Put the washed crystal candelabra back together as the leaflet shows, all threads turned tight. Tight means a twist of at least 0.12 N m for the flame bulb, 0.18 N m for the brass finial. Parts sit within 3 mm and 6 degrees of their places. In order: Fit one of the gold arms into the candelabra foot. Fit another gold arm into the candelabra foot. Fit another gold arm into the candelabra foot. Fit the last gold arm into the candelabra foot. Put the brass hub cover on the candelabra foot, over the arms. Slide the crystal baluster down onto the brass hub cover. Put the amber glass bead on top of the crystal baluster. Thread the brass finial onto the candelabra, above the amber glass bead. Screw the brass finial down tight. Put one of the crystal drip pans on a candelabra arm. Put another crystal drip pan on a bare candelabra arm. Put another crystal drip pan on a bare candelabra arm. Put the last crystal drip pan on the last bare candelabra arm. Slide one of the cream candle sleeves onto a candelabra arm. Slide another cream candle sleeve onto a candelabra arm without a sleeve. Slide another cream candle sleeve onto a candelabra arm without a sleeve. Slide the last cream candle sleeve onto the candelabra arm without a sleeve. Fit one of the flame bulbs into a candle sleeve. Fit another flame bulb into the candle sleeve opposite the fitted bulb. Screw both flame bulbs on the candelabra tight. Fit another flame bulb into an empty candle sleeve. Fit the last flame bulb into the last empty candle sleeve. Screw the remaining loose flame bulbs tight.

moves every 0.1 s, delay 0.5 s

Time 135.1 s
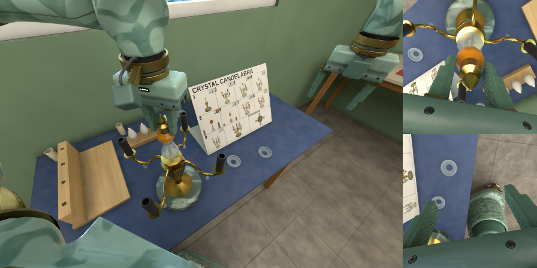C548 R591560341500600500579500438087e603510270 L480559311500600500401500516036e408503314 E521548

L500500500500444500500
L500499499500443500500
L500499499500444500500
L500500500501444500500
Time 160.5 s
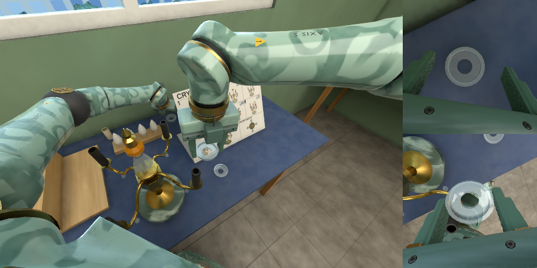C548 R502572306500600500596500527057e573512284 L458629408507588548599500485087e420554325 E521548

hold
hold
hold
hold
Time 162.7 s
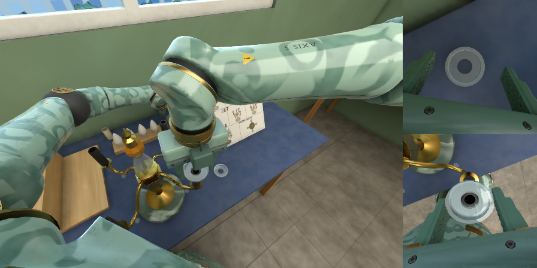C548 R498575294500600500593500536057e570512284 L458629408507588548599500485087e420554325 E521548

R500515500 L497514501
R499522499 L498519500
R499525500 L499516500
R500523499 L499510499500499500500
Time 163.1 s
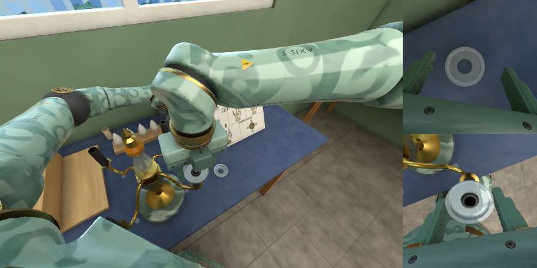C548 R498576294500600500593500536057e570513285 L458629408507588548599500485087e420554325 E521548

R500517500500499501500 L500503500500499500460
R500513499 L500500500500500500460
R500509500500500500500 L500499499500500500460
R500505499 L500500499500500500460
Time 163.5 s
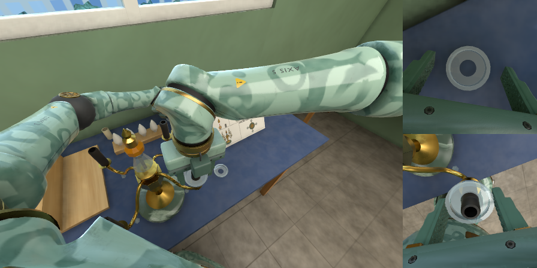C548 R498583294500600500593500536057e569516285 L458635408507588548599500485087e421557325 E521548

R499501499500500500516 L500499500500500500490
R500501499 L500499500500500500490
L500499500500500500490
hold
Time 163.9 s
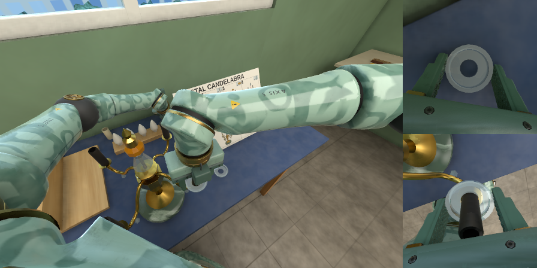C548 R498590294499600500593501537057e569521287 L457637409507588548599500485057e423558325 E521548

L500498499
L500489499
R500497500 L499478499500498500500
R500488499e501496499 L496465497500487500500
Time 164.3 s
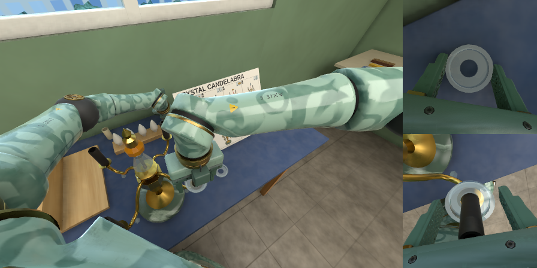C548 R498591294499600500593501537073e569522287 L457637409507588547599500486057e423558325 E521548

R500478499e501491498 L491457493499474500500
R500469499 L484452487499465500500
R500464500500502500514 L478455479499461500500
R502463502500510500500 L472463472499461500500
R506468506500520500500 L469470466499460501500
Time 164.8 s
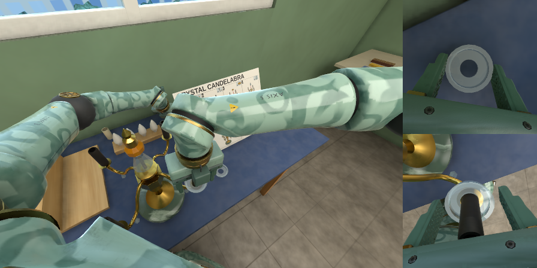C548 R498591294499600499593501537073e569522287 L457633408506588548599500487057e421556325 E521548

R517483516500532500500 L470476461499459501500
R527498526500540500500 L475478458499459501500e492481497
R532507530500543500500 L480479454498460501500
R531510528500543500500 L485477450498461500500
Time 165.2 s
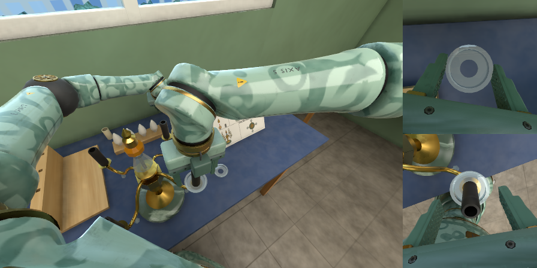C548 R498579294499600500593501536074e570516285 L451615403486588546595499531057e415545325 E521548

R529511521500544499500e519513498 L488476447498463500500
R527510512501543499500e520514497 L492475447498467501500
R528511504501543500500 L495475447499470501500
R530513497501543500500 L498476447499471501500e487482490
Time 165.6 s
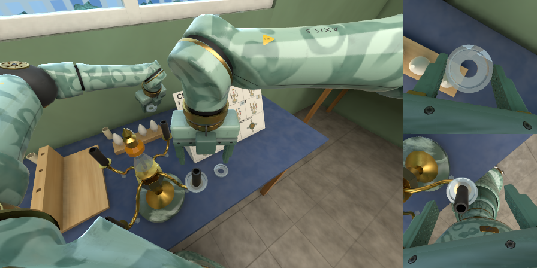C548 R504572300499600500600501495087e575512283 L440604388463588531563498578057e410537323 E521548

R532514490500544500500 L499476446498471500500e489478490
R533515483500543500500 L500476447498470500500e489483490
R536517476500543500500 L502475446498468500500
R537519470500543499500 L503476447498467500500e485494486
